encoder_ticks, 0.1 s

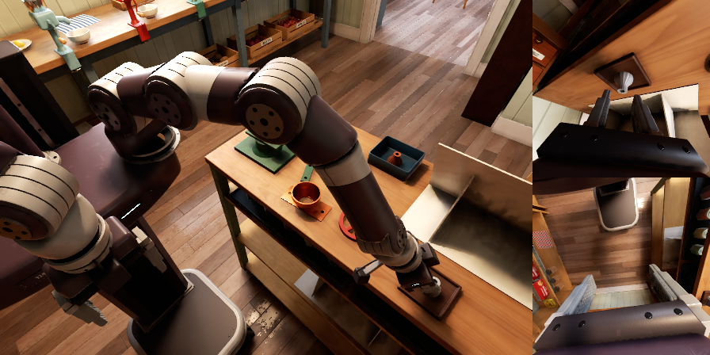R joints -39 0 26 118 0 36 39, 286 -9 265, 0 0 -100, 0 100 0, 94. L joints 14 72 -2 78 87 -16 -64, 629 401 82, 44 40 -81, -68 74 0, 38. Torso joints 859. Base. Camera 579 22 693, -48 46 -75, 75 66 -7
1609,2049,2342,3395,2047,2454,2487,94,2213,2863,2031,2931,3040,1863,1321,38,859,0,0,2048

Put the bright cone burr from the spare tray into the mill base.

1610,2050,2342,3394,2047,2454,2486,94,2214,2863,2036,2929,3025,1864,1335,38,859,0,0,2048
